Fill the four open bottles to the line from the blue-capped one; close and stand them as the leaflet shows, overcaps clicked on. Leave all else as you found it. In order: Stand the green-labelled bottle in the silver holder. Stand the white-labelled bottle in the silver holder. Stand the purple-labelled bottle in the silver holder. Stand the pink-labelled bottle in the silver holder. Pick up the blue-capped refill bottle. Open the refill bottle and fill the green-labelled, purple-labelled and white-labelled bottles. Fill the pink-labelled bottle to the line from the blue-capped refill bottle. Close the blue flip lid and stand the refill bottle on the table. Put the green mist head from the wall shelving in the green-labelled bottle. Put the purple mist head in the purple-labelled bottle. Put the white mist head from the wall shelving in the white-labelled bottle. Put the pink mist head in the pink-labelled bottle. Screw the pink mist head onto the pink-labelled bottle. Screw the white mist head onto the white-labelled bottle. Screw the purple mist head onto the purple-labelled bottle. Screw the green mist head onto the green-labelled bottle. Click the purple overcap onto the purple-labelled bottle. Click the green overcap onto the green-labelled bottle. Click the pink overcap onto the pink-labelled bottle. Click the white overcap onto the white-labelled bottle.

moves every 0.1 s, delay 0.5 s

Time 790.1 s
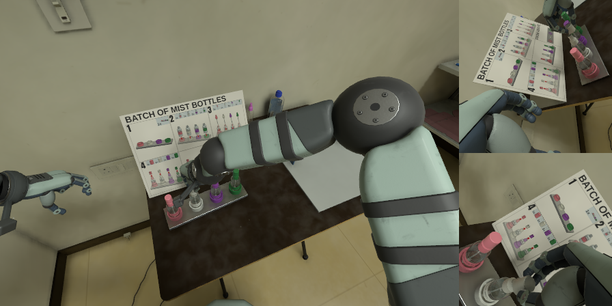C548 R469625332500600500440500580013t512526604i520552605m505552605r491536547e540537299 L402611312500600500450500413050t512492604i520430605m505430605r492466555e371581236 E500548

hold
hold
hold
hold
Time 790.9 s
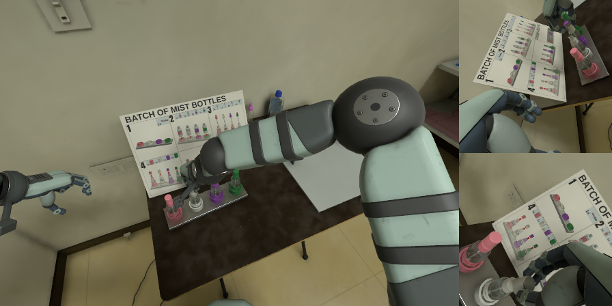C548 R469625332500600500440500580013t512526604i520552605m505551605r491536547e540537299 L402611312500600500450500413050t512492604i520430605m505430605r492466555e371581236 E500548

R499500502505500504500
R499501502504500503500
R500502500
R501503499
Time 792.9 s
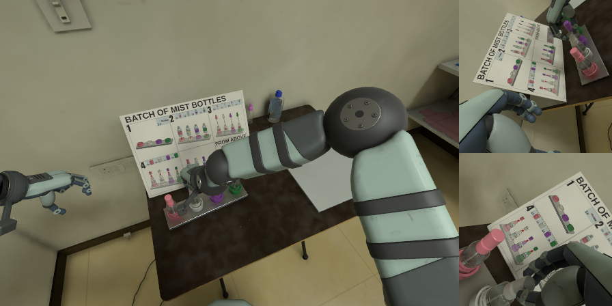C548 R468631334493599508440489579013t512526604i520552605m505551605r491536547e540541301 L402611312500600500450500413050t512492604i520430605m505430605r492466555e371581236 E500548

Rt502515495m499494498
R501504498t502514496
R501505498i499491497
R501506498
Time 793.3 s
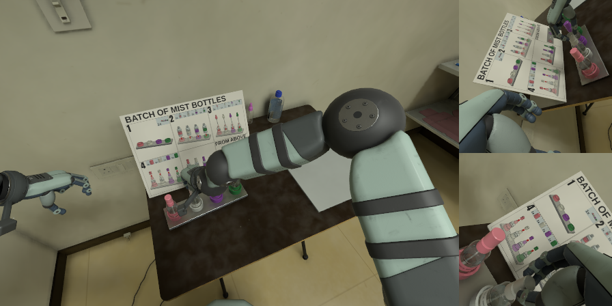C548 R468631335493599508440489579013t512526604i520552605m505551605r491536547e540542301 L402611312500600500450500413050t512492604i520430605m505430605r492466555e371581236 E500548

hold
R501499499500500500500
hold
hold
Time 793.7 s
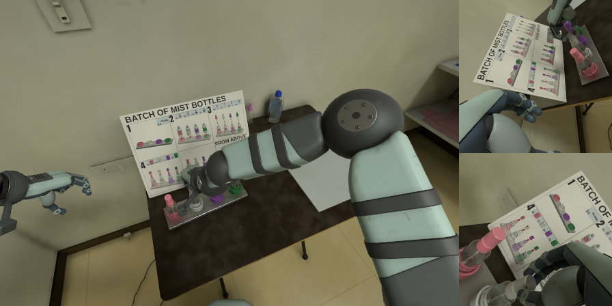C548 R468632335493599508440489579013t512527604i520553606m505552605r491536547e540542302 L402611312500600500450500413050t512492604i520430605m505430605r492466555e371581236 E500548

hold
hold
hold
hold
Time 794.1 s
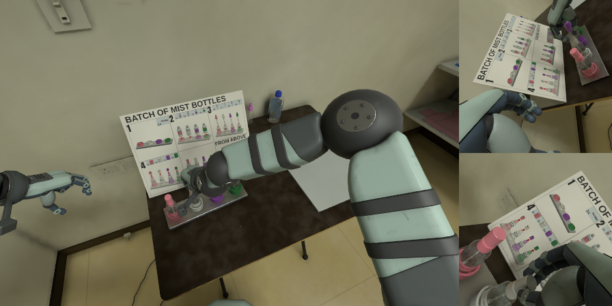C548 R468632335493599509440489579012t512527604i520552605m504552605r491536547e540542302 L402611312500600500450500413050t512492604i520430605m505430605r492466555e371581236 E500548

hold
hold
hold
hold
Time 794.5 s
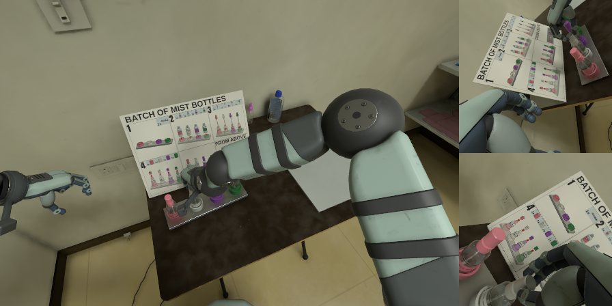C548 R468632335493599509440489579012t512527604i520552605m504551605r491536547e540542302 L402611312500600500450500413050t512492604i520430605m505430605r492466555e371581236 E500548

hold
hold
hold
hold
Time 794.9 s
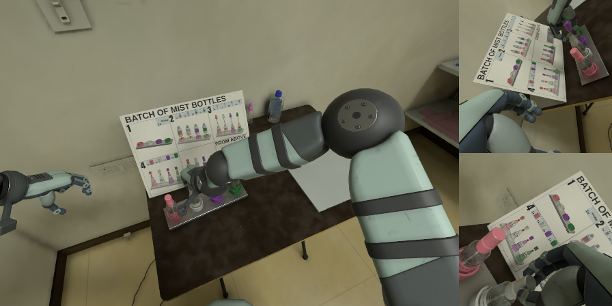C548 R468632335493599509440489579012t512527604i520552605m504551605r491536547e540542301 L402611312500600500450500413050t512492604i520430605m505430605r492466555e371581236 E500548

hold
hold
hold
hold
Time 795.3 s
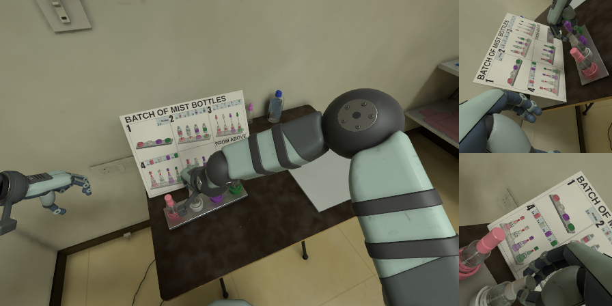C548 R468632335493599509440489579012t512527604i520552605m504551605r491536547e540542301 L402611312500600500450500413050t512492604i520430605m505430605r492466555e371581236 E500548

hold
hold
hold
hold
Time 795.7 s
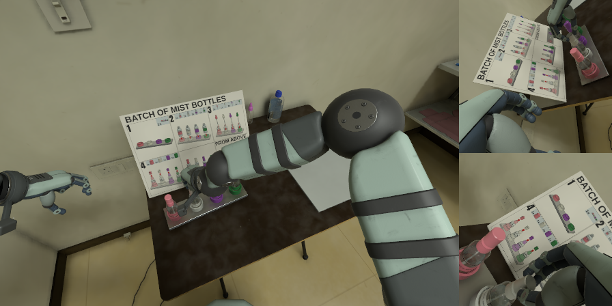C548 R468632335493599509440489579012t512527604i520552605m504551605r491536547e540542301 L402611312500600500450500413050t512492604i520430605m505430605r492466555e371581236 E500548

hold
hold
hold
hold
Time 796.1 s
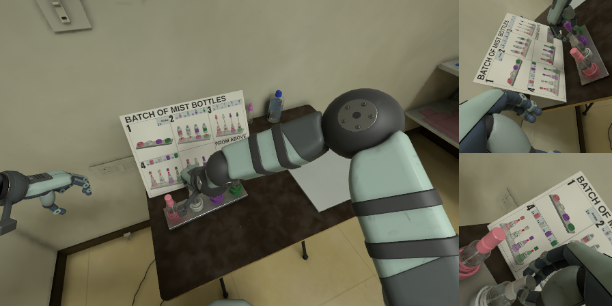C548 R468632335493599509440489579012t512527604i520552605m504551605r491536547e540542301 L402611312500600500450500413050t512492604i520430605m505430605r492466555e371581236 E500548

hold
hold
hold
hold
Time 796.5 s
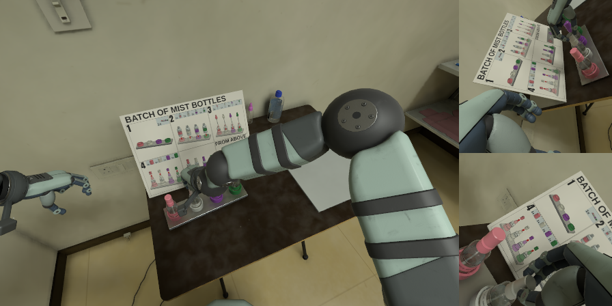C548 R468632335493599509440489579012t512527604i520552605m504551605r491536547e540542301 L402611312500600500450500413050t512492604i520430605m505430605r492466555e371581236 E500548

hold
hold
hold
hold
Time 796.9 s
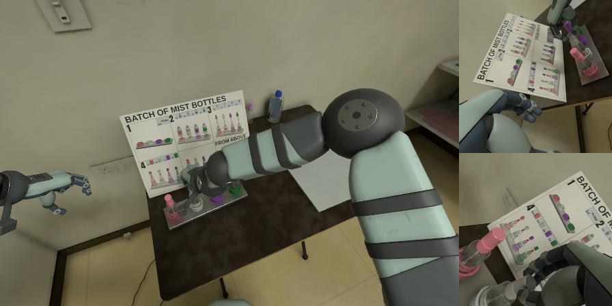C548 R468632335493599509440489579012t512527604i520552605m504551605r491536547e540542301 L402611312500600500450500413050t512492604i520430605m505430605r492466555e371581236 E500548

hold
hold
hold
hold
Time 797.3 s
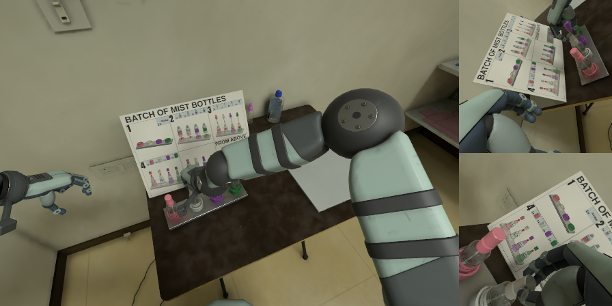C548 R468632335493599509440489579012t512527604i520552605m504551605r491536547e540542301 L402611312500600500450500413050t512492604i520430605m505430605r492466555e371581236 E500548

hold
hold
hold
hold
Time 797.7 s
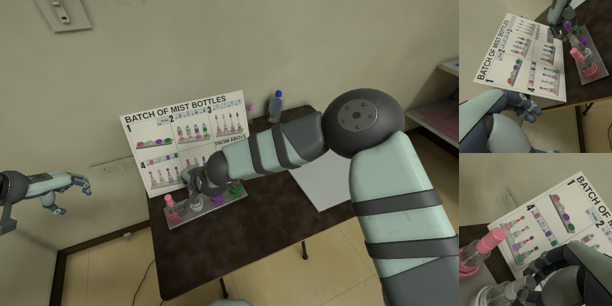C548 R468632335493599509440489579012t512527604i520552605m504551605r491536547e540542301 L402611312500600500450500413050t512492604i520430605m505430605r492466555e371581236 E500548

hold
hold
hold
hold
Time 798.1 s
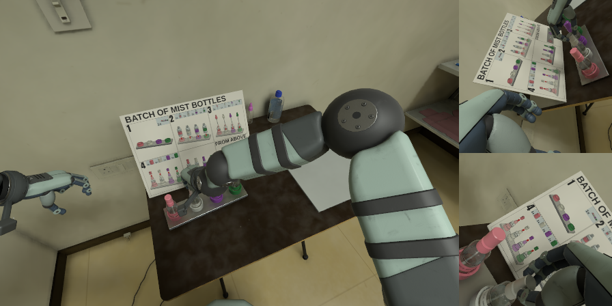C548 R468632335493599509440489579012t512527604i520552605m504552605r491536547e540542301 L402611312500600500450500413050t512492604i520430605m505430605r492466555e371581236 E500548

Rt501513496i498491497m501494497
hold
hold
hold
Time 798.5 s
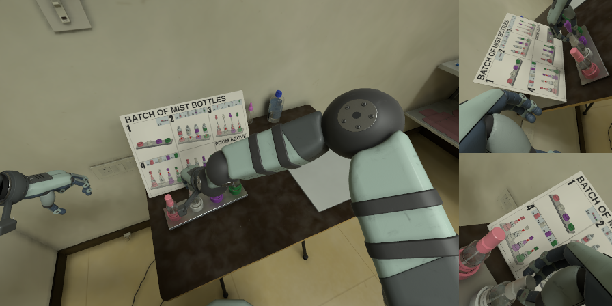C548 R468632335493599509440489579012t512527604i520552605m504551605r491536547e540542301 L402611312500600500450500413050t512492604i520430605m505430605r492466555e371581236 E500548

hold
hold
hold
hold
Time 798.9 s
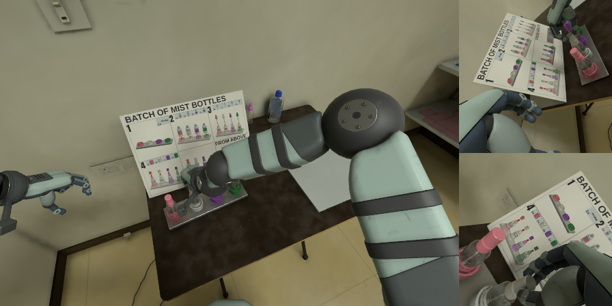C548 R468632335493599509440489579013t512527604i520552605m505552605r491536547e540542301 L402611312500600500450500413050t512492604i520430605m505430605r492466555e371581236 E500548

Rt501509497i499494498m500496498
Rt500502500i500499500m500499500
R501500498t500499500i500501500m500501500
hold
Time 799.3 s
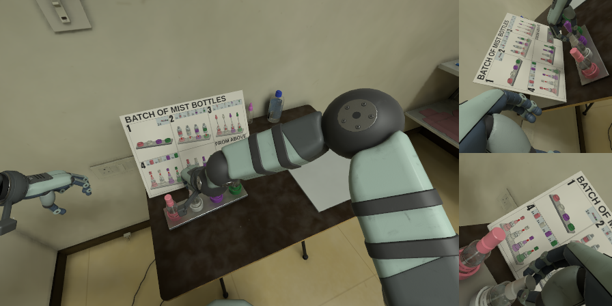C548 R468632335493599508440489579013t512527604i520552605m506552605r491536547e540542301 L402611312500600500450500413050t512492604i520430605m505430605r492466555e371581236 E500548

Rt500499500i500501500m500501500
Ri500501500m500501500
Rt500497500i500504500m500504500
Rt501492500i500508500m500509500r500499503
